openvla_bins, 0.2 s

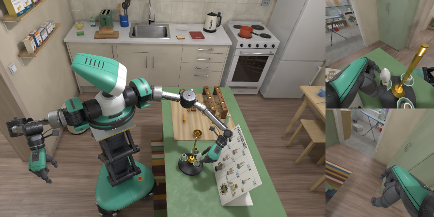R -504 296 978, 21 71 67, 2 68 -73, 42, tips 15 8 124, 15 86 125, 6 44 75, -10 40 66, -21 39 59. L 245 306 1328, -51 49 70, 32 -65 69, 26, tips 15 -18 124, 15 -75 125, 6 -44 74, -10 -40 66, -21 -39 60. Base. Camera 1278, 4 -73 -68

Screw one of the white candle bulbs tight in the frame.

128 128 128 128 128 128 112 128 128 128 128 128 128 128 128 128 128 128 128 128 128 128 134 128 128 127 115 116 71 128 128 128 128 128 128 128 128 128 128 128 128 128 128 128 128 128 128
